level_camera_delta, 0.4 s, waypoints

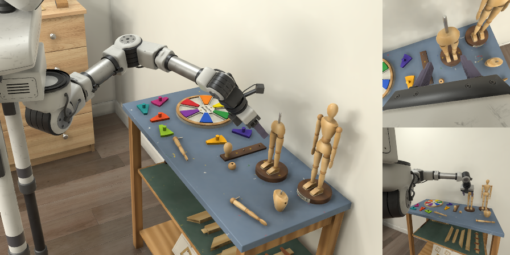R 242 809 1295, 59 77 23, 40 -3 -92, 67. Base. Camera 993, 2 53 85, 100 -4 0

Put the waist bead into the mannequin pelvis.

R413608523503519502483 B500500500
